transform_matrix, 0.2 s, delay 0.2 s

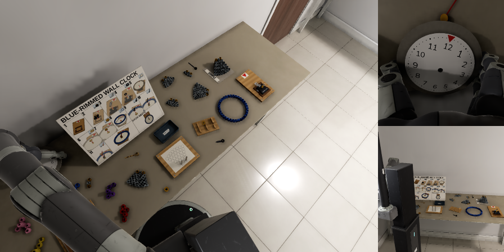R 382 -659 30, 4 -1 -100, 100 -4 4, 152, tips 0 -105 168, 30 95 175, 0 100 172, -30 95 175. Base. Camera -12 -133 1049, -27 -34 -90, -86 50 8
matrix: 0.037 0.999 0.038 0.382 0.999 -0.037 -0.008 -0.659 -0.006 0.038 -0.999 0.030; gripper: 0.152; thumb: 0.000 -0.105 0.168; index: 0.030 0.095 0.175; middle: 0.000 0.100 0.172; ring: -0.030 0.095 0.175
base: 0.000 0.000 0.000

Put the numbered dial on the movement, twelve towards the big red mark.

matrix: 0.042 0.998 0.037 0.382 0.999 -0.041 -0.007 -0.659 -0.005 0.038 -0.999 0.039; thumb: 0.000 -0.099 0.171; index: 0.030 0.092 0.177; middle: 0.000 0.097 0.174; ring: -0.030 0.090 0.178
